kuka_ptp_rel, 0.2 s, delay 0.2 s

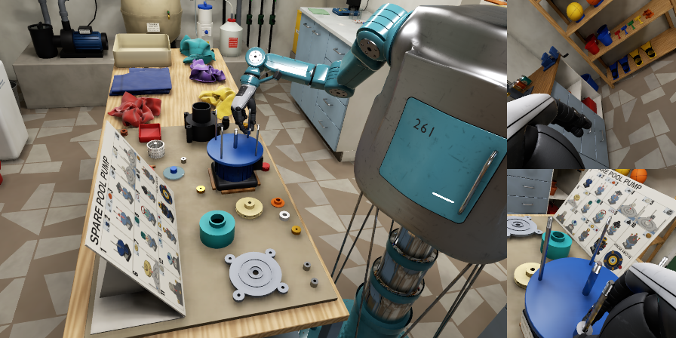R joints -34 33 63 89 86 -91 -48, 153 -559 164, -8 34 -94, 99 13 -4, 4, tips 16 34 124, 15 61 125, 7 45 63. L joints 97 87 -88 122 71 -66 39, 430 388 374, 0 0 -100, -100 0 0, 96, tips 15 12 123, 21 -106 124, 4 -106 125. Torso joints 436. Base. Camera 767 225 735, -52 -62 -59, -80 60 7

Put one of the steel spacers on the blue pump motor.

R: PTP_REL {A1 0.08, A2 -0.03, A3 -0.12, A4 -0.13, A5 -0.07, A6 0.09, A7 -0.12}
R: GRIP(0.0)
